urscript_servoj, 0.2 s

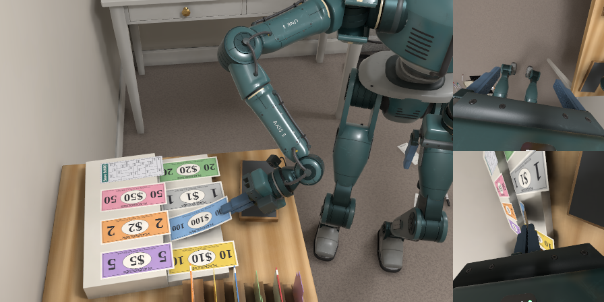R joints 90 51 -122 101 35 -96 43, 497 -437 860, 31 -80 -51, -18 47 -86, 2. L joints 98 12 -84 93 99 -97 82, 416 -17 1017, 0 0 -100, 0 -100 0, 110. Torso joints 363. Base. Camera 1140 -305 1809, -65 -13 -75, -20 98 0
servoj([1.5647, 0.8817, -2.1351, 1.7548, 0.6093, -1.6766, 0.7486]) # right
rq_move(251) # right
servoj([1.7183, 0.2116, -1.4696, 1.6201, 1.7230, -1.6946, 1.4260]) # left
rq_move(0) # left
set_torso([0.363])
set_base([0.000, 0.000, 0.0000])

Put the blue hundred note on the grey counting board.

servoj([1.6688, 0.9692, -2.1153, 1.9094, 0.6013, -1.7306, 0.6595]) # right
rq_move(255) # right
servoj([1.7176, 0.2115, -1.4703, 1.6219, 1.7217, -1.6931, 1.4275]) # left
set_torso([0.364])
set_base([0.000, 0.000, -0.0001])
